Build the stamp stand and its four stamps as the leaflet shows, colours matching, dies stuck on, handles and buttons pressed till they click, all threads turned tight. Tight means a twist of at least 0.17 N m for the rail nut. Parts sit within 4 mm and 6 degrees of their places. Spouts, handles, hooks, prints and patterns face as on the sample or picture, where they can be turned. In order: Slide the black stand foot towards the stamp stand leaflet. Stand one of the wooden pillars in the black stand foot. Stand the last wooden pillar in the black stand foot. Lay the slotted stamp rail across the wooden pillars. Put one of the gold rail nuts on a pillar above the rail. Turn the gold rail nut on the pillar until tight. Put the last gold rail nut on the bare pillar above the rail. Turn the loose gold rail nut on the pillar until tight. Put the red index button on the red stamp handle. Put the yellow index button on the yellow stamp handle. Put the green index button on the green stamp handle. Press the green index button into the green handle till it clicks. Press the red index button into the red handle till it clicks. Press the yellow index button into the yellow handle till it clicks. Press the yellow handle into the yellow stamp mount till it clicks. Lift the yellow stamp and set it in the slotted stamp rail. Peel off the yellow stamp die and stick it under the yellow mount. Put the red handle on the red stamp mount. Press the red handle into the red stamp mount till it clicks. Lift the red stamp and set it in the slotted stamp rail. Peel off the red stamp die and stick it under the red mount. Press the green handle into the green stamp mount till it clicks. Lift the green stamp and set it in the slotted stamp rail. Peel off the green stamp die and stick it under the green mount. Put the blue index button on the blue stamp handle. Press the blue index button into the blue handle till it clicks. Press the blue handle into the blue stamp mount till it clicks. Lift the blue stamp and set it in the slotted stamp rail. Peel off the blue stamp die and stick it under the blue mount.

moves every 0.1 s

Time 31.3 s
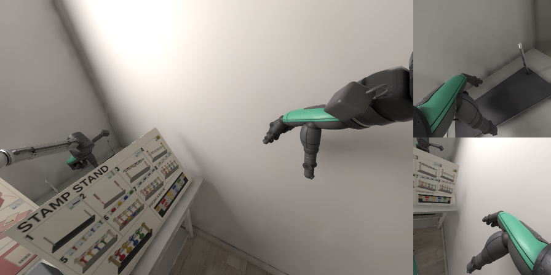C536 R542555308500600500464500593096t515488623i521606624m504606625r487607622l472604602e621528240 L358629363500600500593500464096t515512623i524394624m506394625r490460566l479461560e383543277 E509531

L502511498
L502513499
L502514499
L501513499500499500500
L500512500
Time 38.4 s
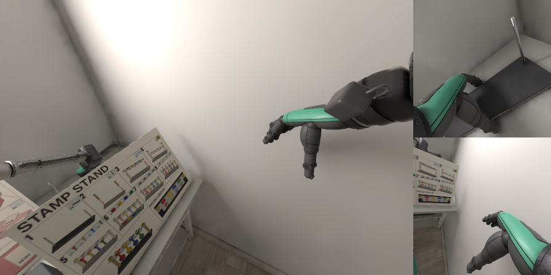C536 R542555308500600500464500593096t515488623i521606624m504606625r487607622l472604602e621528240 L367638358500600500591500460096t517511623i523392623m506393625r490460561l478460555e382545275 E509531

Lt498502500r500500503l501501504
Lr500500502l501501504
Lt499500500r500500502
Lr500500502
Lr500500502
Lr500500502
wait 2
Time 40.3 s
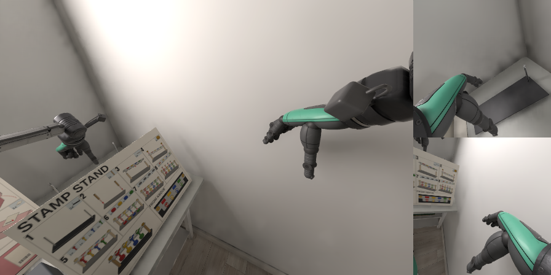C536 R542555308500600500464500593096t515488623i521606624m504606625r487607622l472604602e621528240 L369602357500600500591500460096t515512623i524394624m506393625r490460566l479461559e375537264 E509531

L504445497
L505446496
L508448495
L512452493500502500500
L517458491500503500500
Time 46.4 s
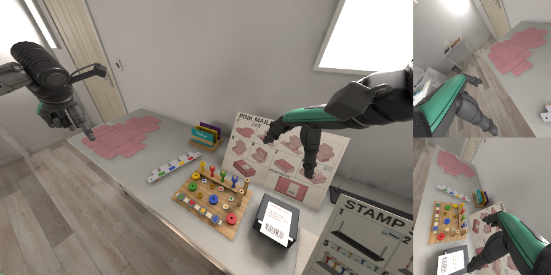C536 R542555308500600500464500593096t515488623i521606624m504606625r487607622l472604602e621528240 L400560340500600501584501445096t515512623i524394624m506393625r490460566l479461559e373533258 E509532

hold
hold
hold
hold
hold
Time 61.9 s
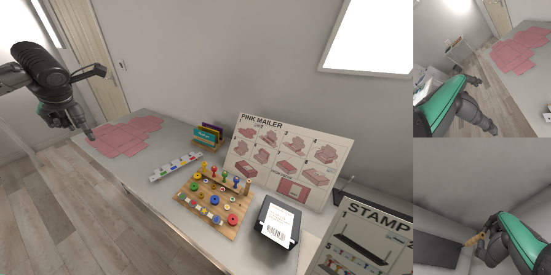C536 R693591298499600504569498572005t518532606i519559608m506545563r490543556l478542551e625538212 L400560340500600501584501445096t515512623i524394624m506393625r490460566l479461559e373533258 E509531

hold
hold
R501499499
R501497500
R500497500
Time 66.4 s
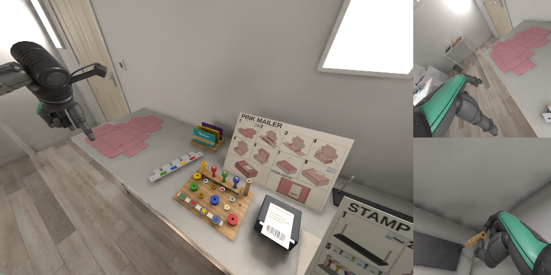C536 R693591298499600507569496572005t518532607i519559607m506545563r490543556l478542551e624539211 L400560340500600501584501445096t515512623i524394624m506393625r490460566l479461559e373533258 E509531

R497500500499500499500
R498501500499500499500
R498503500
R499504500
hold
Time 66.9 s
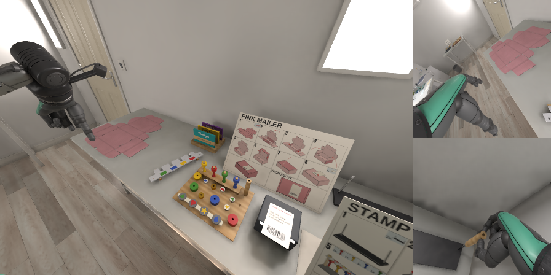C536 R692592298500600506569495572005t518532607i519559607m506545563r490543556l478542551e625539210 L400560340500600501584501445096t515512623i524394624m506393625r490460566l479461559e373533258 E509531

hold
hold
R501499500
R500497500
R500497500
hold
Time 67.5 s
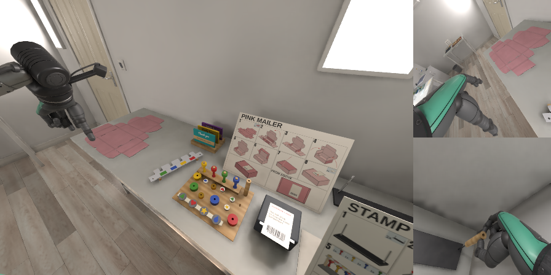C536 R692591298500600506569496572005t518532607i519559607m506545563r490543556l478542551e624539210 L400560340500600501584501445096t515512623i524394624m506393625r490460566l479461559e373533258 E509531

hold
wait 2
R501500499
R502501498500500499500
R501502499
R500503500
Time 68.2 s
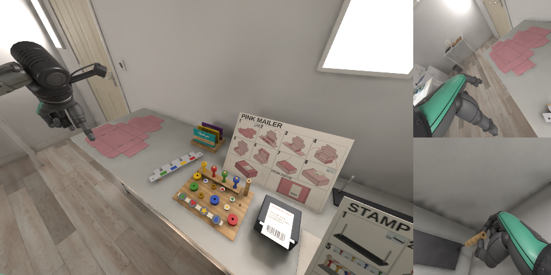C536 R692592298501600506569495572005t518532607i519559607m506545563r490543556l478542551e624539210 L400560340500600501584501445096t515512623i524394624m506393625r490460566l479461559e373533258 E509531

R500503500
hold
hold
R500499499
R500497499
R501497500
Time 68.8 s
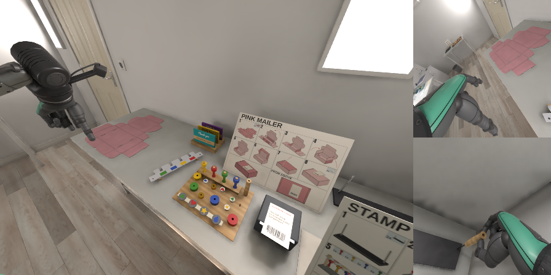C536 R692591297501600506569495572005t518532607i519559607m506545563r490543556l478542551e624539209 L400560340500600501584501445096t515512623i524394624m506393625r490460566l479461559e373533258 E509531

Rt500503498i501495498
hold
hold
hold
R499500502499500500500
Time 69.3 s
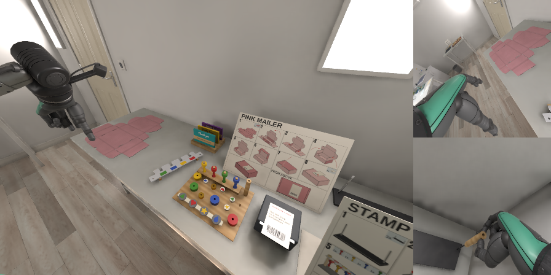C536 R693591298501600506569495572005t518532607i519559607m506545563r490543556l478542551e624539210 L400560340500600501584501445096t515512623i524394624m506393625r490460566l479461559e373533258 E509531

R499501503
R499503502
R500504500
hold
R500502500
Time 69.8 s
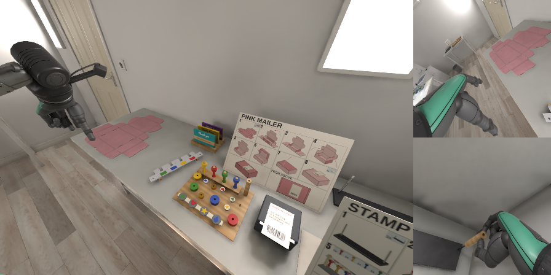C536 R693592298501600505569496572005t518532606i519559607m506545563r490543556l478542551e625539211 L400560340500600501584501445096t515512623i524394624m506393625r490460566l479461559e373533258 E509531

R500502500
hold
hold
R500499499
R501497499
R501497500
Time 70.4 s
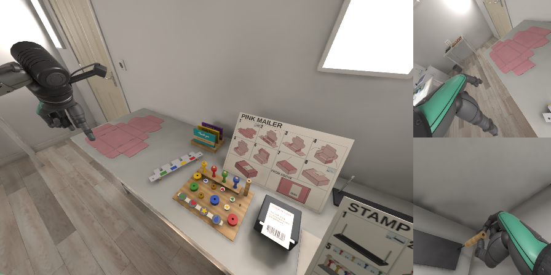C536 R692591298501600505569496572005t518532607i519559608m506545563r490543556l478542551e625539210 L400560340500600501584501445096t515512623i524394624m506393625r490460566l479461559e373533258 E509531

hold
hold
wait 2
R502500499
R503501498501500499500
R502503499
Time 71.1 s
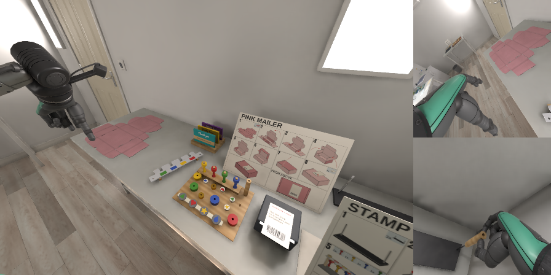C536 R693591298501600506569495572005t518532607i519559608m506545563r490543556l478542551e625539210 L400560340500600501584501445096t515512623i524394624m506393625r490460566l479461559e373533258 E509531

R501504499501500500500
R500503500
hold
hold
hold
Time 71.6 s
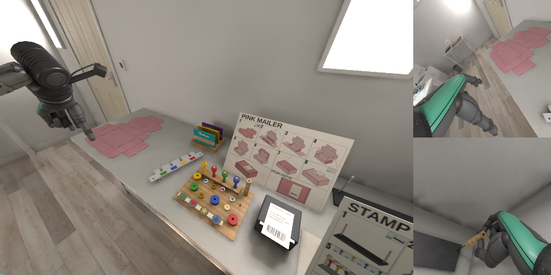C536 R693592298501600507569494572005t518532606i519559607m506545563r490543556l478542551e625539210 L400560340500600501584501445096t515512623i524394624m506393625r490460566l479461559e373533258 E509531

R501499500
R500496500
R500496500
hold
hold
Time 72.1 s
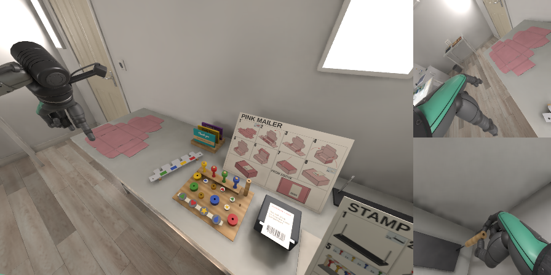C536 R693591298501600506569494572005t518532606i519559608m506545563r490543556l478542551e625539210 L400560340500600501584501445096t515512623i524394624m506393625r490460566l479461559e373533258 E509531

hold
hold
R498500500
R496500499
R495500499
R496501499500500501500
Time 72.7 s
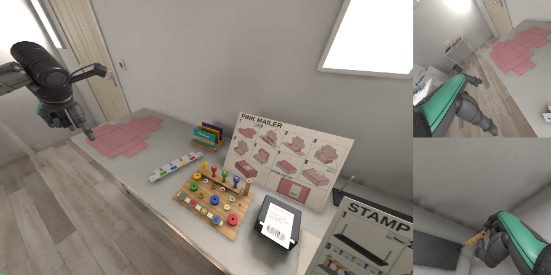C536 R692591298501600506569494572005t518532606i519559608m506545563r490543556l478542551e624539209 L400560340500600501584501445096t515512623i524394624m506393625r490460566l479461559e373533258 E509531

R498503500
R500504500
R500502500
hold
hold
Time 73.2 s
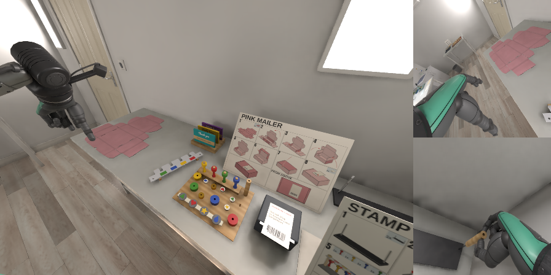C536 R692592298501600506569495572005t518532606i519559607m506545563r490543556l478542551e625539209 L400560340500600501584501445096t515512623i524394624m506393625r490460566l479461559e373533258 E509531

hold
R502499500t501506497i501493497l501500501
R503497500t501507496i501491496
R504498501t501508496
R505501502
R503504501
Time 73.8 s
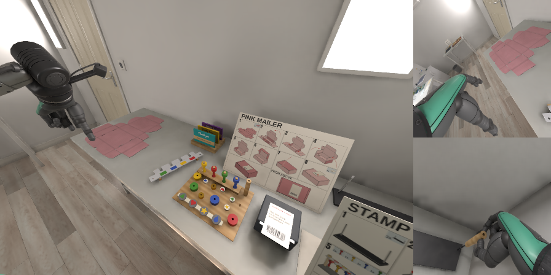C536 R693592298500600506569495572004t519532606i519559608m506545563r490543556l478542551e625539211 L400560340500600501584501445096t515512623i524394624m506393625r490460566l479461559e373533258 E509531

R501505500
hold
R501504499
hold
hold
hold
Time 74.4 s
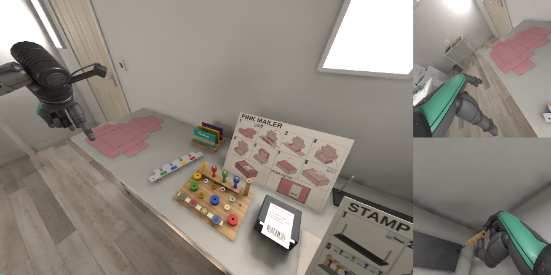C536 R694592298501600507569495572004t519533606i519559608m506545563r490543556l478542551e625539211 L400560340500600501584501445096t515512623i524394624m506393625r490460566l479461559e373533258 E509531

R501501499
R500498500
R500497504
R499497508
R498498509
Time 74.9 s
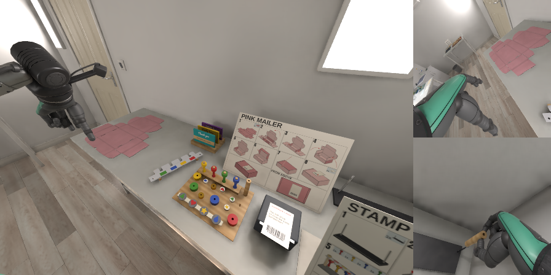C536 R693591300500600506569495572004t519533606i519559608m506545563r490543556l478542551e625539212 L400560340500600501584501445096t515512623i524394624m506393625r490460566l479461559e373533258 E509531

R498499508
R499499504
hold
hold
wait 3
R501500496
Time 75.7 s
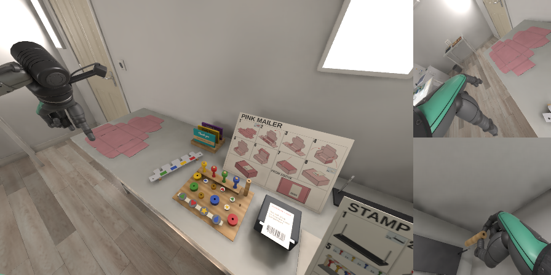C536 R693591302500600506569495572004t519533606i519559608m506545563r490543556l478542551e625538214 L400560340500600501584501445096t515512623i524394624m506393625r490460566l479461559e373533258 E509531

R503500492
R504500490
R503499490
R502499494
hold
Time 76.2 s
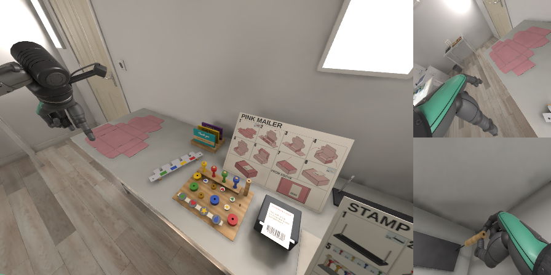C536 R694591298500600507569495572004t519533606i519559608m506545563r490543556l478542551e625539211 L400560340500600501584501445096t515512623i524394624m506393625r490460566l479461559e373533258 E509531

R500500500
hold
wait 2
R500502500
R500504500
R500505500
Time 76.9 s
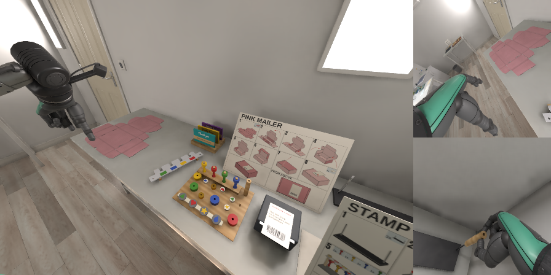C536 R694592298500600506569495572004t519533606i519559608m506545563r490543556l478542551e625539211 L400560340500600501584501445096t515512623i524394624m506393625r490460566l479461559e373533258 E509531

R500504500t499508497i501490495
hold
hold
hold
hold
